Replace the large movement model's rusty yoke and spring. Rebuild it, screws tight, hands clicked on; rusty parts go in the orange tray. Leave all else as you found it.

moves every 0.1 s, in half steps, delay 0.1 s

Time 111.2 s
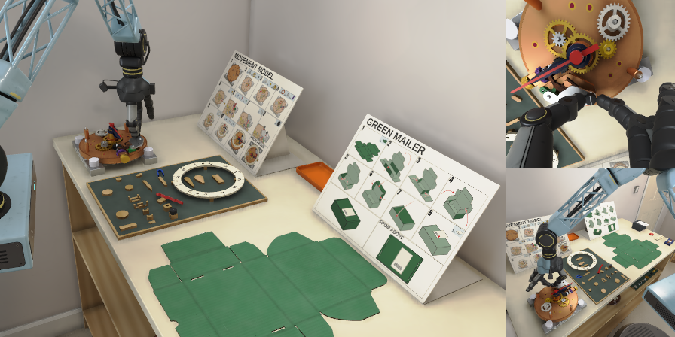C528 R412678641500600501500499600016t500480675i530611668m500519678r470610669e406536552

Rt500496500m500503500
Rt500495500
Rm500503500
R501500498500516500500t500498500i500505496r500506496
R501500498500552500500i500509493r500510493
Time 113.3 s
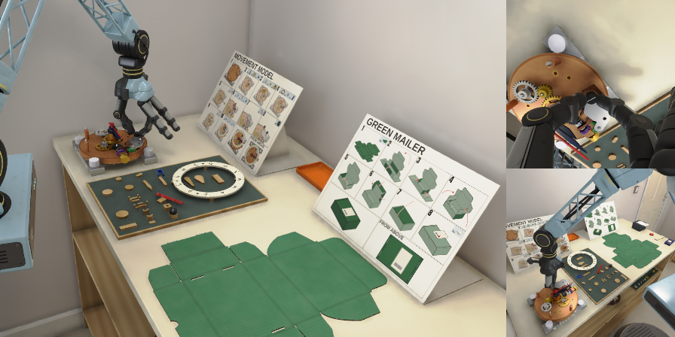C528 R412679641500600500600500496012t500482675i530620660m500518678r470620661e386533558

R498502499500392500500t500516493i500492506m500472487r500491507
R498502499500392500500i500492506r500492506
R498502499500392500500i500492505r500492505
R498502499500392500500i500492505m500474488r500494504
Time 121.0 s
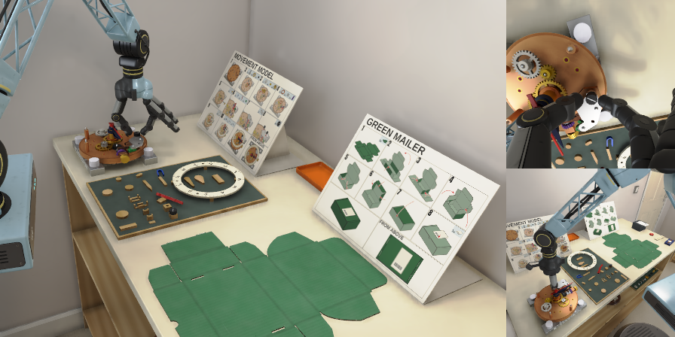C528 R412678641499600500600501501023t500476676i530624658m500522678r470623659e387533557

R500500500500606500500r500502498
R500500500498576499500t500504500
R498502499498536499500t500504500m500501500
R500502500500478500500t500504500
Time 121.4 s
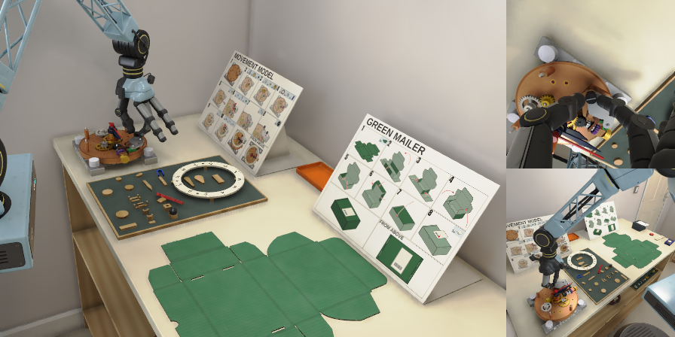C528 R412678641499600500587501450017t500480676i530624657m500520678r470624657e380534559

R501502498500428500500t500501500m500498500
R501502498500398500500t500506497i500497503m500486495r500496503
R501502498500392500500t500513494i500494505m500476491r500493506
R498500499502392501500t500517492i500493506m500473488r500493506
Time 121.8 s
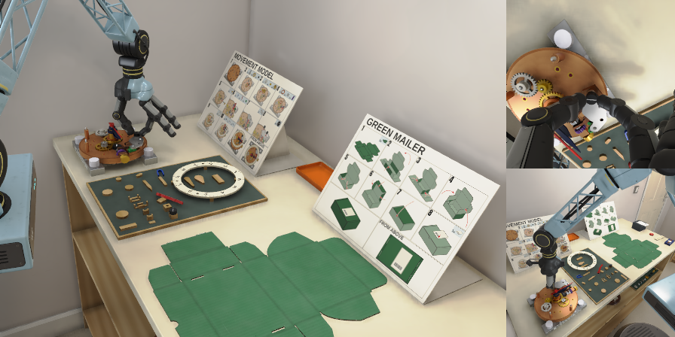C528 R412679641500600500600500508014t500482675i530622659m500519677r470621660e388534557

R498500499502392501500t500516493i500492506r500492506
R498500499500392500500i500492506r500492506
R500500500500392500500i500492506r500492506
R500500500500392500500i500492505r500492505
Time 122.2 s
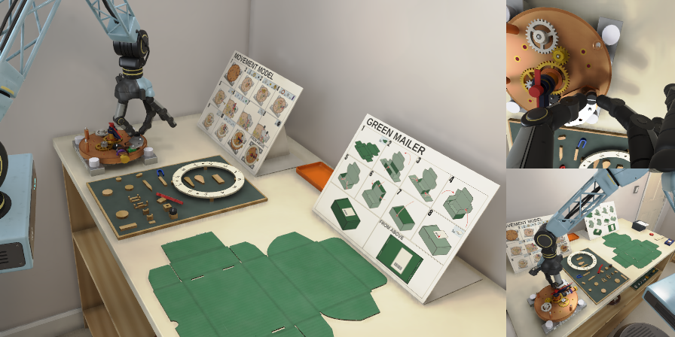C528 R412679641500600500567500574013t500483675i530613666m500519677r470612667e397534555

R500500500502394501500i500492505r500492505
R498500499502396501500t500515494i500492505m500475489r500492505
R497500501500422500500t500507498i500499501m500488496r500499501
R497500501499462502500t500499500i500505497m500499500r500505497
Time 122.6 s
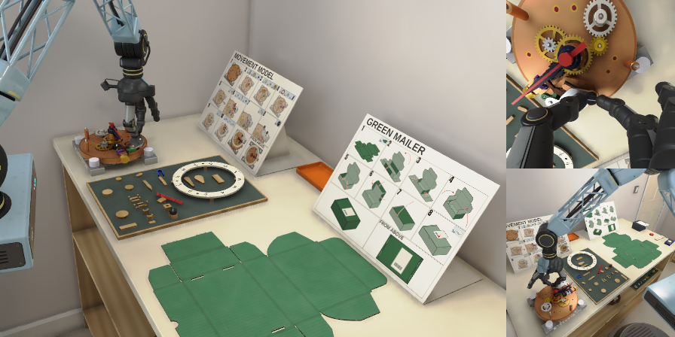C528 R413679641500600501504499600013t500482675i530605671m500519677r470604672e406536552

R497498501499516502500m500501500
R498500499499566502500
R498500499500596500500t500500499m500501500
R498500499500604500500t500499500m500501500
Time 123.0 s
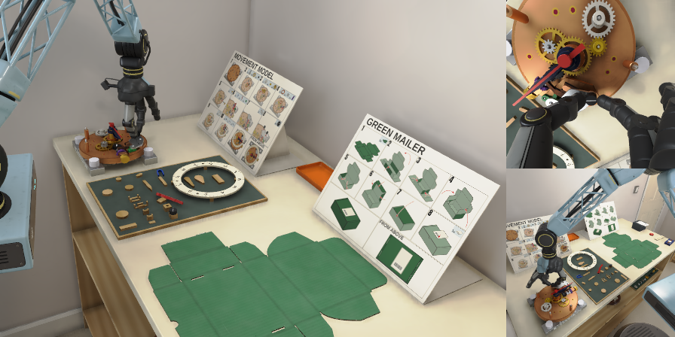C528 R412679641499600500536500593017t500481675i530611667m500521678r470610669e402535553

R501498498500604500500t500498500m500502500
R501498498500606500500
R500498500498608499500t500499500m500501499
R500500500498608499500
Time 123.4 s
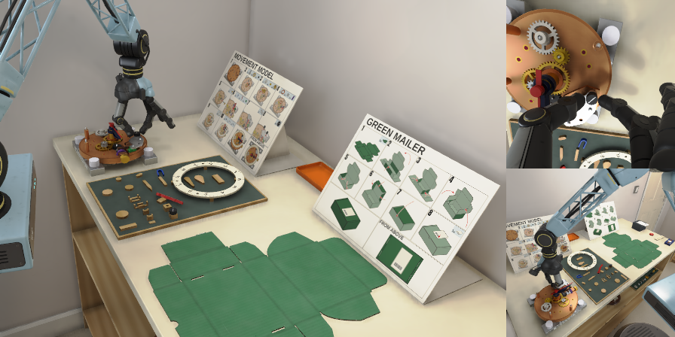C528 R412678641499600500594501535020t500479675i530611667m500523677r470610668e392533556

R500500500500606500500t500499501i500513490m500501501r500511491
R500500500500606500500t500502501i500514490m500497501r500515488
R500498500500608500500t500503501m500493501
R499500502500588500500t500504500m500495500e467502512
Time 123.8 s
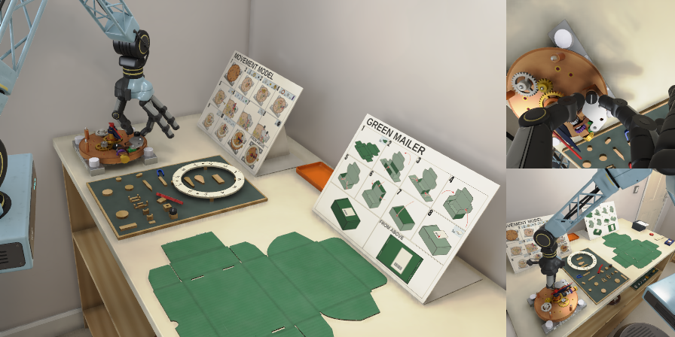C528 R412678641499600500595501470018t500480676i530623658m500521678r470622659e383533559

R500502500501548498500t500505500m500498500r500502498
R500502500500496500500t500506498i500498502m500490496r500498502
R501502498498442499500t500512495i500494505m500479491r500494505
R501502498500406500500t500517492i500493506m500471486r500493506
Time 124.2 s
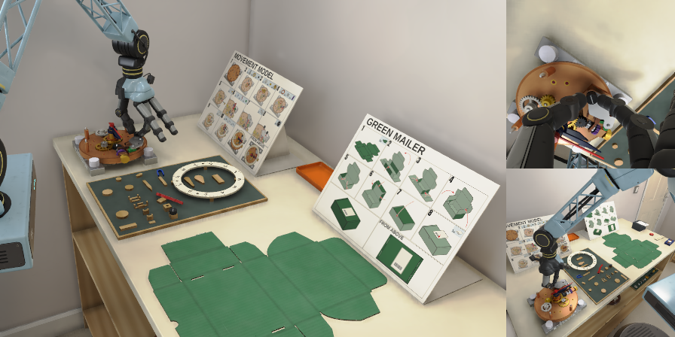C528 R412679641499600500594501465014t500482676i530623659m500520678r470623659e383534559

R501502498500392500500i500492506r500492506
R501500498500390500500i500492506m500472487r500492506
R500502500500392500500t500516493i500492506r500492506
R500502500502392501500i500492505r500492505
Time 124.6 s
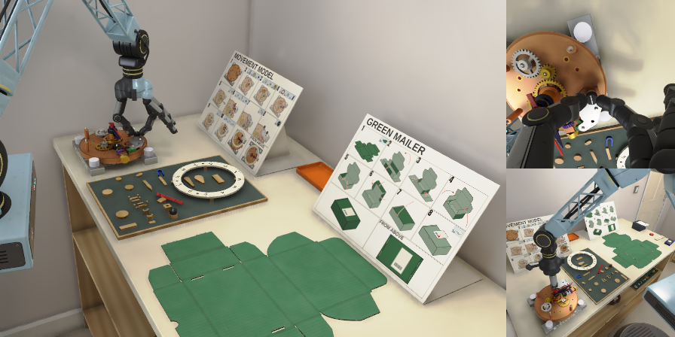C528 R412679641500600500592500539013t500483675i530613666m500519678r470613666e392534556

R500502500502392501500i500492505r500492505
R500502500500392500500i500492505r500492505
R500502500500394500500i500492505r500492505
R497502501502396501500i500492504r500492505
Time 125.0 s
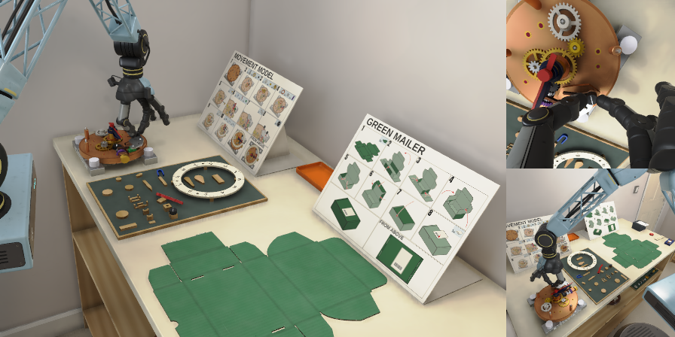C528 R413679641500600500531500595013t500483675i530603673m500519678r470603672e401535553

R497502501502412501500t500510496i500497501m500482493r500497502
R497500501500450500500t500502499i500504498m500497499r500503498
R497500501500498500500t500499500i500506497m500501500r500506496
R497500501500550500500r500505497
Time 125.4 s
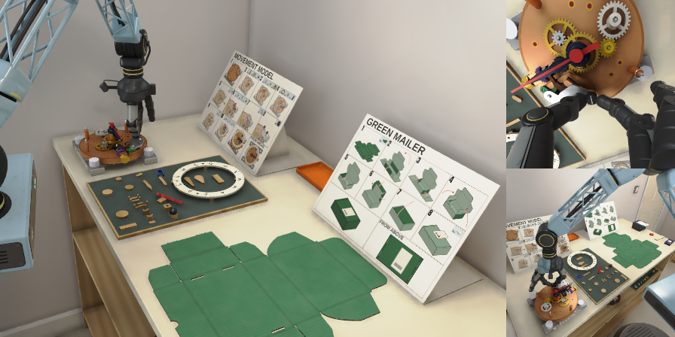C528 R413678641500600500507500600016t500481676i530604672m500520678r470604671e406536552

R498500499499588502500t500499500m500501500
R497500501499604502500
R498500499500606500500t500497500m500503500
R498498499500606500500
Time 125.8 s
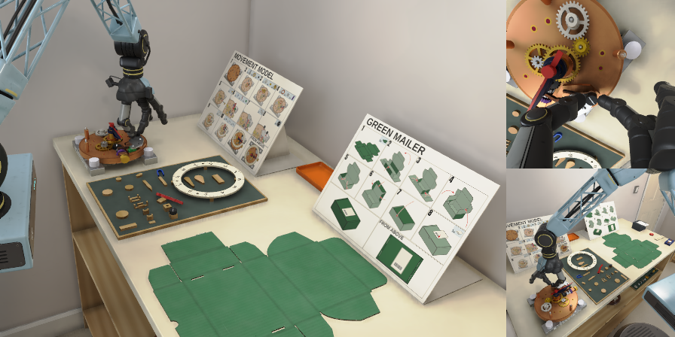C528 R412679641499600500570500571020t500479676i530605671m500523678r470606671e398534554

R498498499500606500500m500503499
R502498501500608500500m500501500
R500500500500608500500t500498500i500509494m500499500r500508495
R500500500500608500500t500502500i500520485m500497500r500519486
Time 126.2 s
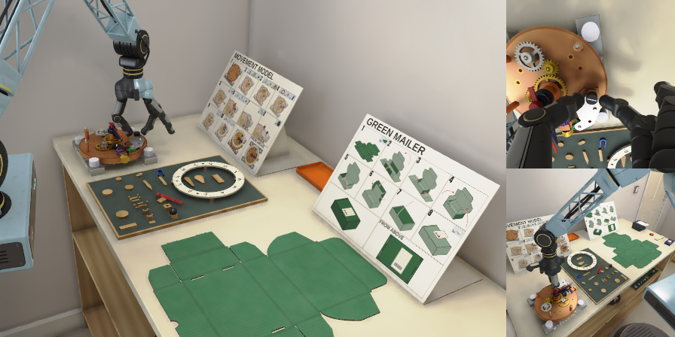C528 R412678641499600500599501513023t500478676i530606671m500524678r470607670e388533557

R500500500498606499500t500504500m500494500
R500498500498598499500
R499500502500562500500t500504500m500496500
R500502500501514498500t500501500i500501499m500498499r500501499
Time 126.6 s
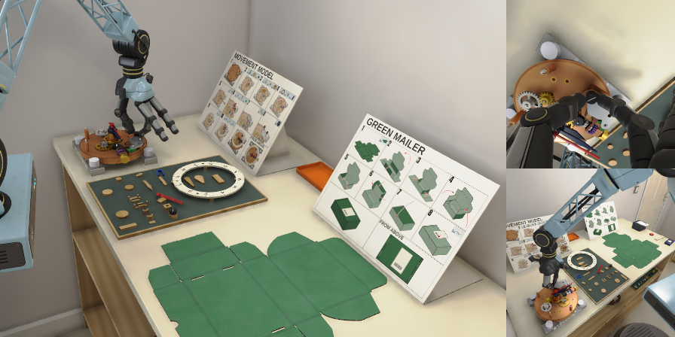C528 R412678641499600500587501451017t500481676i530624657m500521679r470624657e380534559

R501502498501456498500t500506497i500496503m500488495r500496503
R498502499500414500500t500513494i500493506m500478491r500493506
R501502498500394500500t500517493i500493506m500473488r500493506
R501502498500390500500i500492506r500492506e556500483
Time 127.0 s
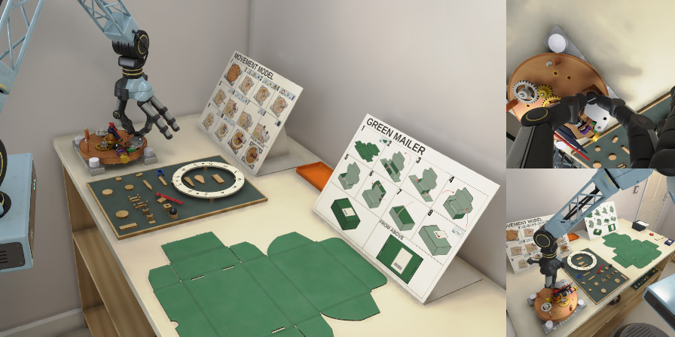C528 R412679641500600500600500496013t500482675i530619661m500519677r470619662e386533558

R500500500500392500500i500492506r500492506
R500502500500392500500i500492506r500492506
R498502499500392500500i500492505r500492505
R498502499500392500500i500492505r500492505
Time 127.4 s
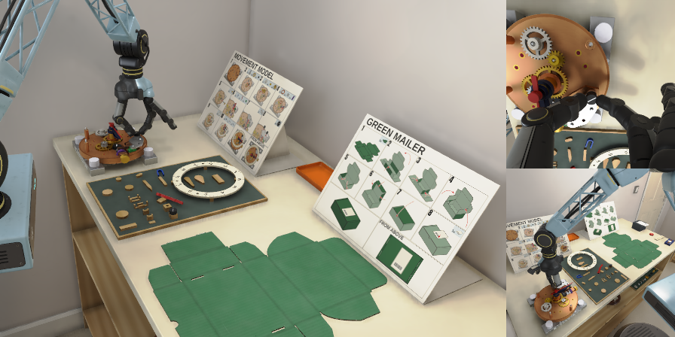C528 R413678641500600500568500573012t500483675i530609669m500519677r470608669e396534555

R498502499499394502500i500492505r500492505
R497502501501394503500i500492505r500492505
R497502501502402501500t500512495i500495503m500480492r500495503
R497502501502438501500t500504499i500501499m500493498r500501499
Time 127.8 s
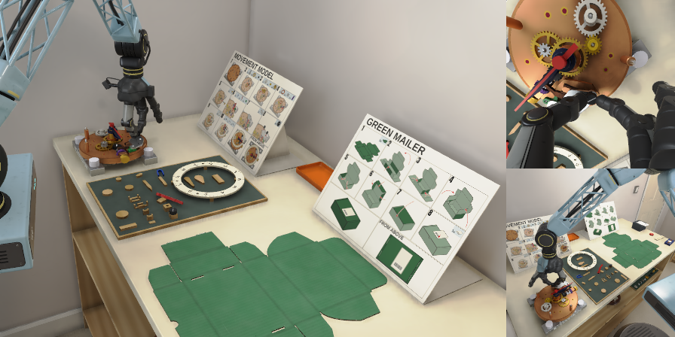C528 R413678641500600500511500599012t500483675i530601674m500519677r470601674e405535552

R497500501500474500500t500499500i500505497m500501500r500505497
hold
Rm500501500
Rt500500499m500501500
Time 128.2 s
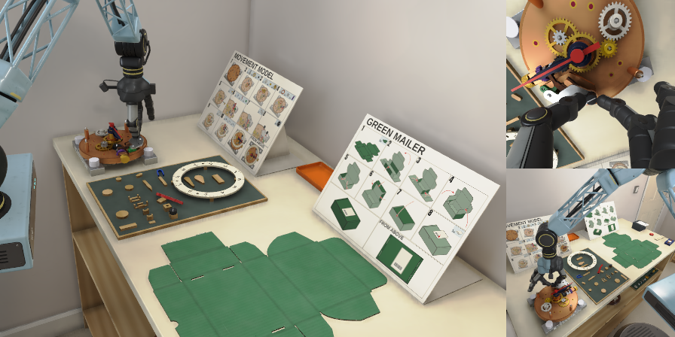C528 R413678641500600500500500600017t500481675i530606671m500520678r470606671e407536551

Rt500498500m500502500
Rm500502500
Rt500498500
Rm500500499
R500500500500522500500m500499500
R501500498500562500500t500499500i500504497r500504497
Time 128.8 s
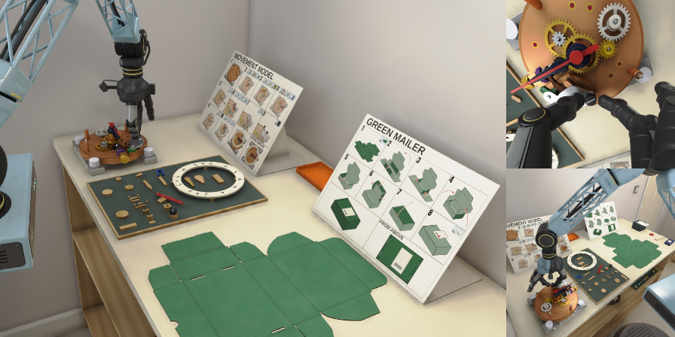C528 R413679641500600500505500600020t500478675i530606671m500522677r470606671e406536552

R501498498500592500500t500498500i500511493r500511492
R501498498500602500500i500514490m500501500r500514490
R500498500500602500500t500498500i500512491r500512491
R500500500500604500500i500506495r500507495
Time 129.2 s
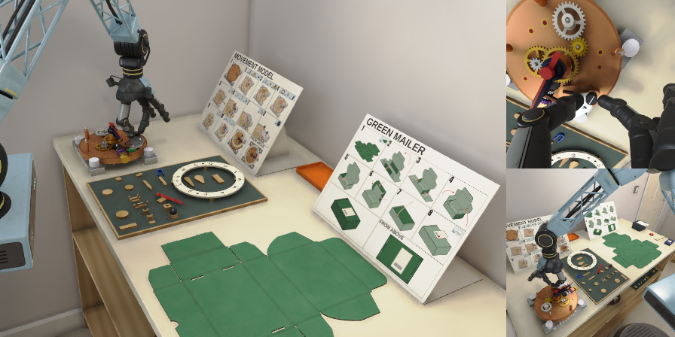C528 R412678641500600500566500575022t500477675i530618662m500522678r470618662e397534554

R498500499500606500500i500504497r500504497
R500500500500608500500i500503497r500503497
R500498500500608500500i500503498r500503498
R500498500500608500500t500502501i500502498m500498501
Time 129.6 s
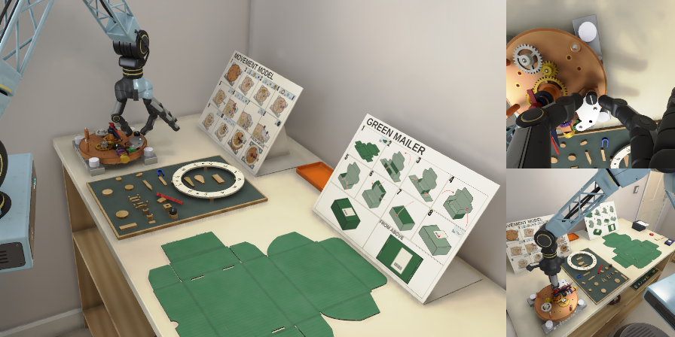C528 R412679641499600501600501509023t500476675i530621660m500522678r470623659e388533557

R500498500500606500500t500504500m500494500r500502498
R499500502500592500500m500496500
R499502502498552499500t500505500m500495500
R498502499498502499500t500504500m500500499
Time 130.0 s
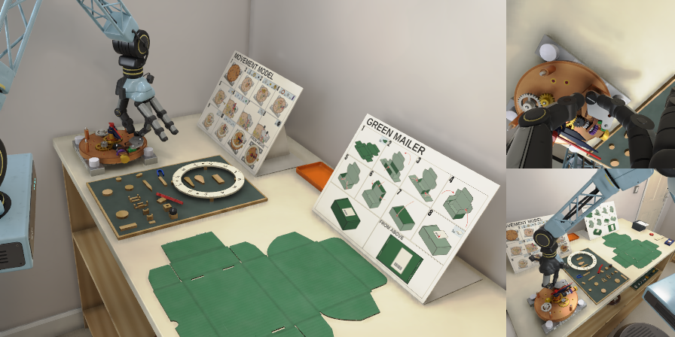C528 R412679641500600500587501451017t500479676i530622659m500520678r470624657e380534559

R499502497500448500500t500504501
R499502497500412500500t500504499i500501499m500491497r500499501
R501502498500396500500t500510496i500498502m500479493r500496504
R501500498500392500500t500516492i500494505m500470487r500493506
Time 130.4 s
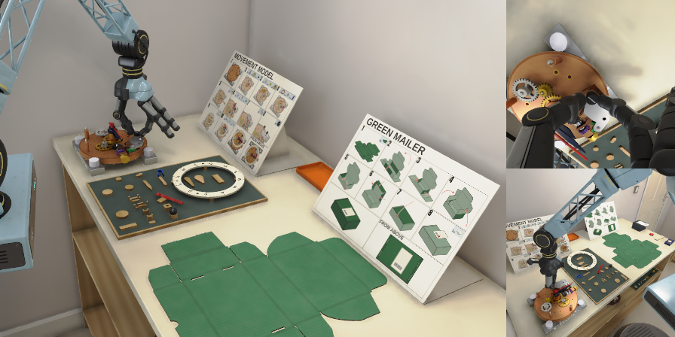C528 R412679641500600500600500498015t500481676i530622660m500520678r470624658e386533558

R501500498502392501500i500491507r500492506
R500500500502392501500t500517492i500491507m500471487r500492506
R500500500500394500500i500494505r500492506
R500500500500394500500i500497502r500492505
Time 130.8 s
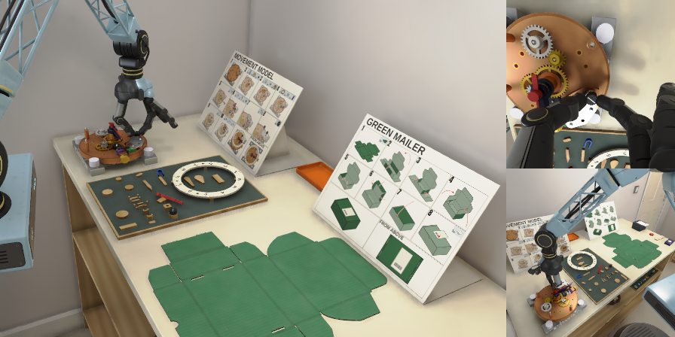C528 R413679641500600500574500568013t500482675i530610669m500518678r470614665e396534555

R500500500500394500500i500498501r500492505
R500500500499394502500i500497502r500492505
R499500502500406500500t500512495i500498501m500480492r500496503
R497500501502442501500t500503499i500501500m500494498r500501499
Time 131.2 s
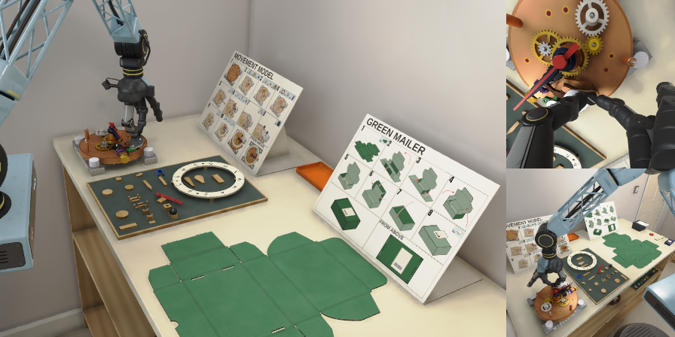C528 R413679641500600500510500599013t500482675i530607671m500518678r470605671e405535552

R498498499502486501500t500500499m500501500r500505497
R498498499499540502500t500499500e492498503
R498500499499582502500m500501500
R498500499500602500500t500499500
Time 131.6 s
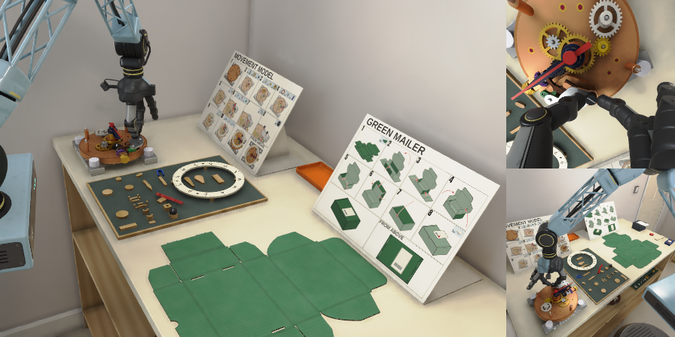C528 R413678641499600500527500596017t500480676i530609670m500520678r470610668e404535552

R500500500500606500500t500498500m500502500
R500498500500606500500t500497500m500502500
R501498498500606500500t500498500
R498498499500606500500t500498500i500504497r500503498
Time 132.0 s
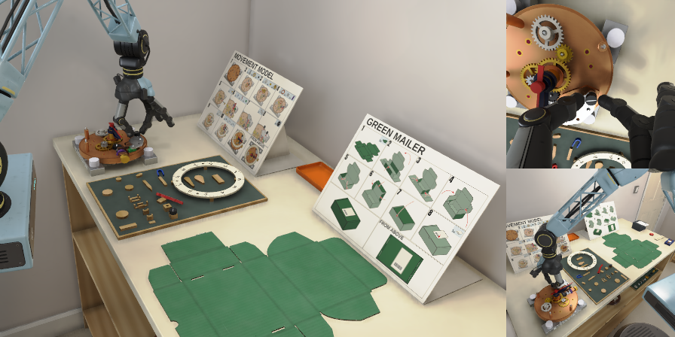C528 R412678641499600501585500552022t500478676i530609670m500523678r470610668e394533555

R498500499498608499500t500498500i500509493r500509494
R500500500498608499500t500502500i500515488m500498500r500514489
R500500500500608500500t500504500m500495500
R499498502500602500500i500508493
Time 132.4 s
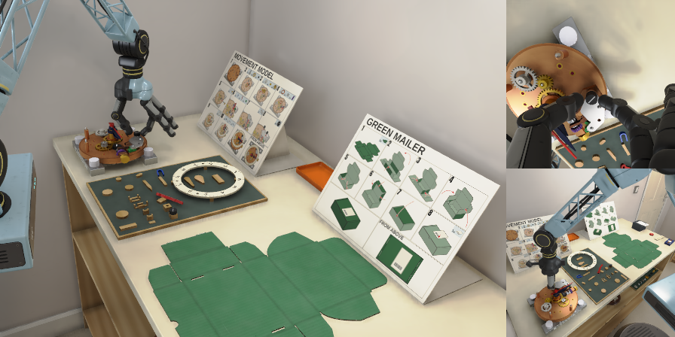C528 R412679641499600500598501479020t500478676i530622660m500521678r470622659e384533558

R500500500500568500500t500504500m500495500
R500502500500524500500t500504500m500500499
R501502498500468500500t500502499m500494498
R501502498500424500500t500508497i500495504m500484494r500496504
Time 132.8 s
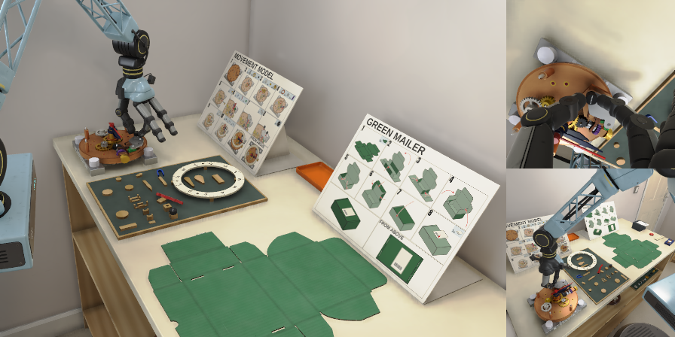C528 R412679641499600500591501458016t500481676i530624657m500521678r470624657e381533559

R501502498500400500500t500514494i500493506m500474489r500493506
R501500498500394500500t500517493i500493506m500472487r500493506
R500500500500392500500i500492506r500492506
R500500500502392501500i500492506r500492506
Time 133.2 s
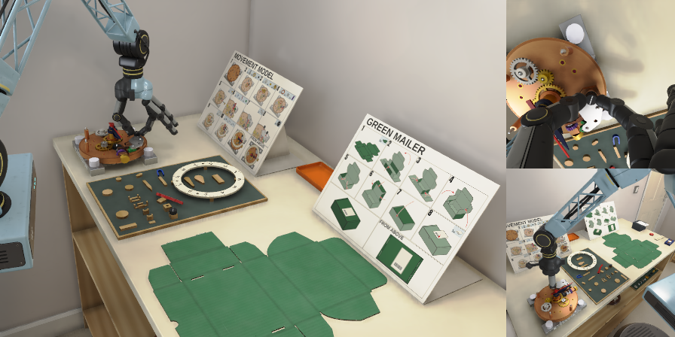C528 R412679641500600500596500528013t500482675i530617663m500518678r470617663e390534557

R500500500502392501500i500492506m500472488r500492506
R500502500502392501500t500516493i500492505r500492505
R500502500500394500500i500492505r500492505
R500502500500394500500i500492505r500492505
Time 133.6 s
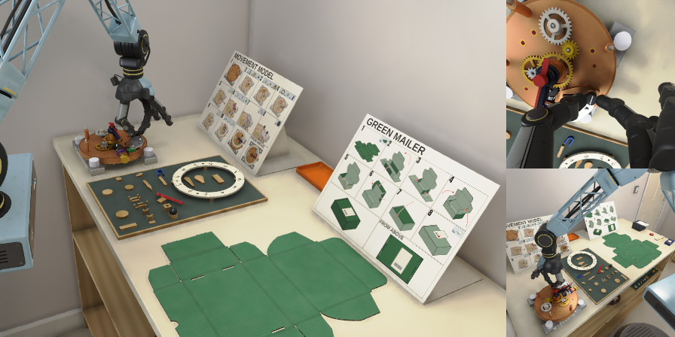C528 R413679641500600500550500587013t500482675i530607670m500518678r470608669e400534554

R497502501500398500500t500515494i500493504m500475489r500493504
R497500501502426501500t500507498i500499501m500488496r500499500
Rt500499500i500504497m500500501r500504497
R498500499500520500500m500501500
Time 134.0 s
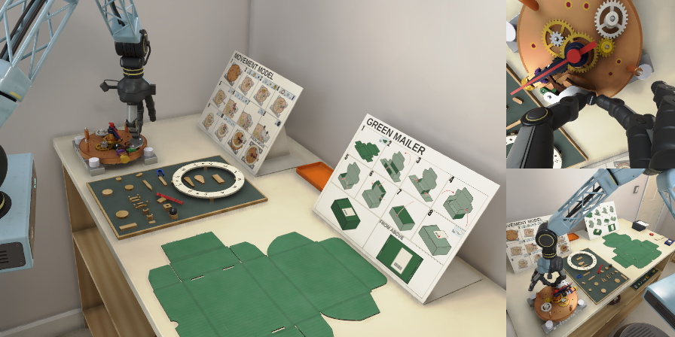C528 R413678641500600501501499600015t500481676i530603672m500519678r470604672e406536552

R498500499500568500500
R498500499500596500500t500500499m500501499r500502499
R498498499500606500500t500499499m500501499
R500498500499606502500t500497499m500502499e460494511
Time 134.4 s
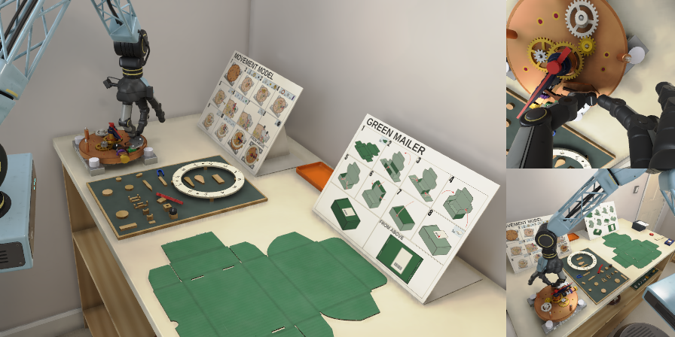C528 R412679641500600500554500584018t500480675i530607670m500521678r470608669e399534554

R500498500500606500500m500502500
R501500498500606500500t500498500m500502500
R498500499500606500500t500498501i500507496m500501500r500506496
R498500499500608500500t500498501i500518487r500517488
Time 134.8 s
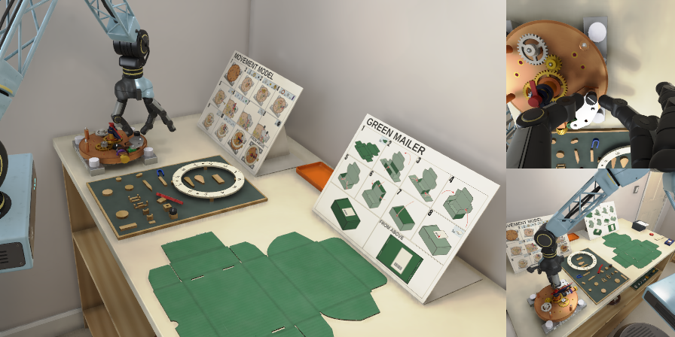C528 R412678641499600501597501525023t500477675i530608669m500523678r470609669e390533556

R500498500498608499500t500502501m500496500
R499498502498608499500t500504500m500492500
R499500502500584500500t500504500m500491500
R500502500500544500500t500504500m500501500
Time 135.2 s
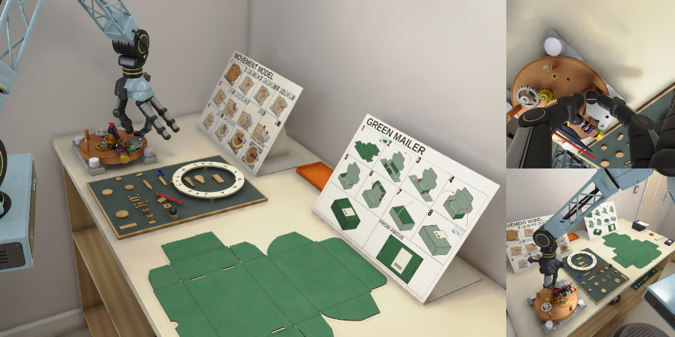C528 R412678641499600500589501455017t500479675i530624657m500520679r470624658e381534559

R499502497500490500500t500504500m500501499
R498504499500440500500t500502499m500493497
R501502498500406500500t500508497i500495504m500481494r500498502
R503500499500394500500t500513494i500493506m500471488r500494505
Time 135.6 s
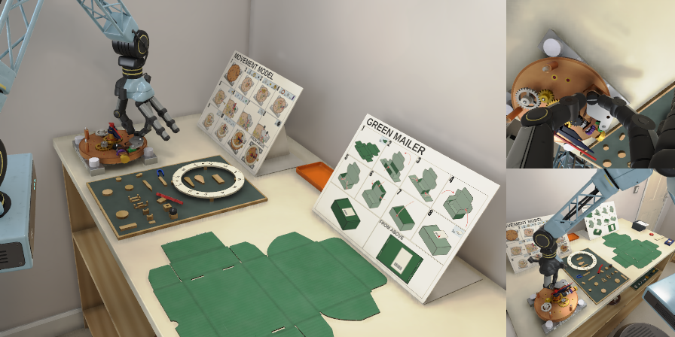C528 R412679641500600500599500483015t500481675i530624658m500519678r470623658e385534558

R500500500502392501500t500516493i500493506m500470487r500490508
R498500499502392501500i500492506r500491507
R498500499502392501500i500492506r500492506
R498500499500392500500i500492506r500492505
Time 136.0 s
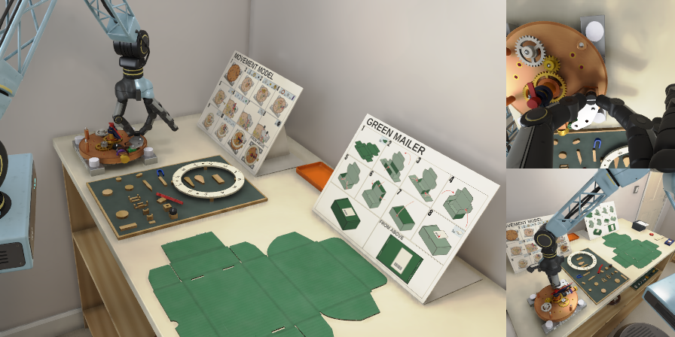C528 R413679641500600500583500556013t500481675i530614665m500518678r470614666e394534555

R498500499500392500500i500492505r500492505
R498502499500394500500i500492505r500492505
R498500499500396500500i500492505r500492505
R497500501500412500500t500510496i500497502m500483493r500496502
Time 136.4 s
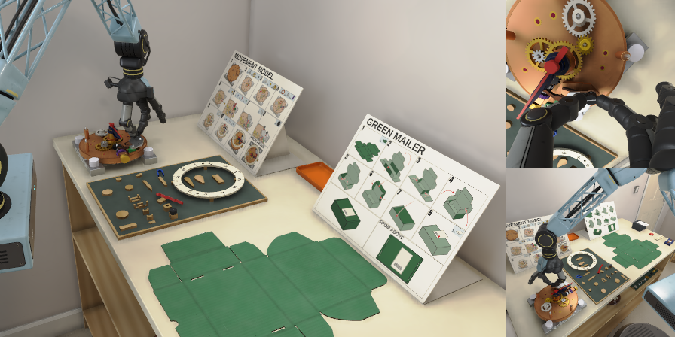C528 R413679641500600500523500597013t500481675i530605671m500518678r470604672e403535553

R497500501499450502500t500502499i500503498m500497499r500503498
R498498499499482502500t500499500i500505497m500501500
Ri500505497r500505497
Rm500501500
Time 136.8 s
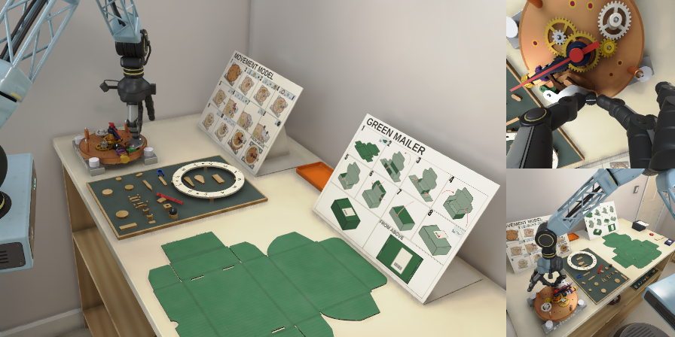C528 R413678641500600500499500600017t500480675i530608670m500520678r470606671e407536552

R498500499t500499500
Rt500497500m500502500
R500500500500504500500
R500500500500534500500
R500500500500572500500i500506496r500507496
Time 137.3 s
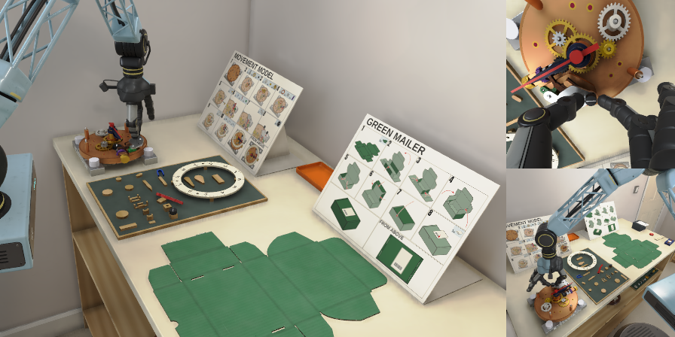C528 R413678641499600500502500600021t500477675i530609669m500522678r470607670e405536552

R498500499500596500500t500499500i500511492r500512492
R499498497500602500500i500512491r500513490e461490509
R501498498500604500500i500509492r500507494
R501498498500606500500i500506495r500505496
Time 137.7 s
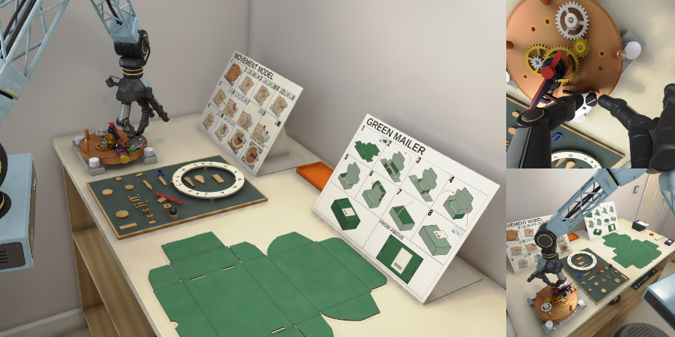C528 R412679641499600500563500578023t500476675i530620662m500522678r470618663e398534554

R498500499500608500500t500499501r500503497
R497500501500608500500i500503498
R500498500498606499500t500500501m500498500r500506495
R500498500498606499500t500504500m500495500
